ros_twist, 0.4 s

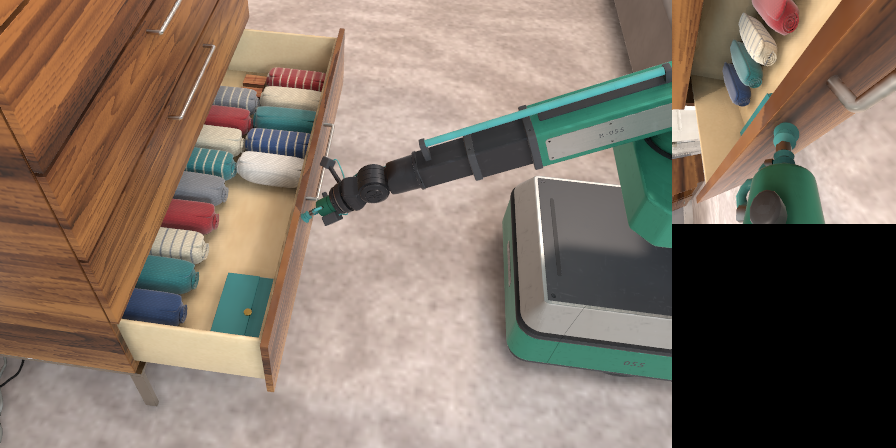R 806 123 147, 80 13 -58, -31 -74 -60, 40. Camera 612 1015 1223, 8 -63 -77, -99 -14 1

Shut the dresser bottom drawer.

twist: {linear: {x: 0.222, y: -0.003, z: 0.000}, angular: {x: -0.02, y: -0.06, z: -0.02}}
gripper: {position: 0.040}
